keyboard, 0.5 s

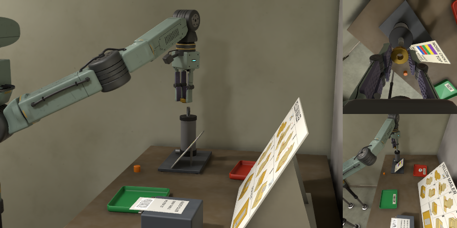R 45 280 1732, -1 100 1, 59 1 -81, 29. Base. Camera 1313, 0 19 98, 100 0 0

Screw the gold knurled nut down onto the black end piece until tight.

> d7 f8 w4 q1 x9
